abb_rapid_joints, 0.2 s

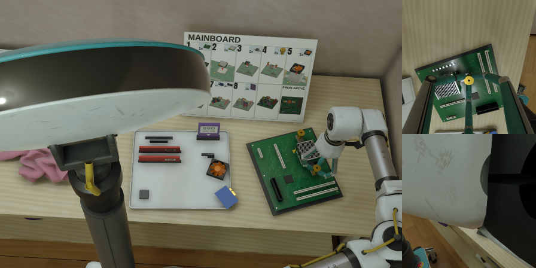R joints 113 65 -116 79 -81 81 34, 572 -441 67, 0 0 -100, -93 38 0, 17, tips 0 -15 198, 13 7 199, -14 7 199. Torso joints 280. Base. Camera -144 -150 1472, 48 6 -88, 17 -99 3
MoveAbsJ [113.4,65.5,-116.5,79.4,-81.0,81.4,33.7], vmax, fine, tool0;
g_MoveTo 17.3;
Set_thumb [0.0,-14.7,198.2];
Set_index [12.9,7.3,198.6];
Set_middle [-13.9,7.3,198.9];
Set_torso [279.9];
Set_base [0.0,0.0,0.0];

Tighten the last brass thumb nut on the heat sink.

MoveAbsJ [113.5,65.4,-116.5,79.5,-80.9,81.5,51.6], vmax, fine, tool0;
g_MoveTo 17.7;
Set_thumb [0.0,6.9,189.7];
Set_index [-18.5,-4.9,184.6];
Set_middle [15.9,-11.8,183.8];
Set_base [0.0,-0.1,0.0];
